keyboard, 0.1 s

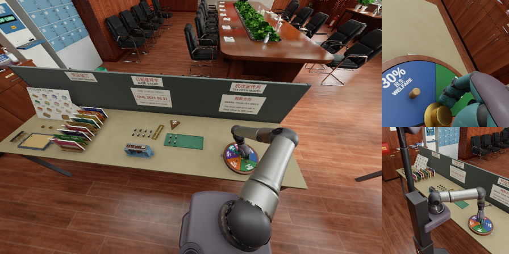R 400 901 452, 1 100 1, 63 0 -78, 38, tips 15 21 124, 23 74 126, 6 73 126, -10 40 65, -22 40 58. Base. Head 8 51. Camera 1756, 0 78 63, 100 0 0

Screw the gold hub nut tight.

> q11
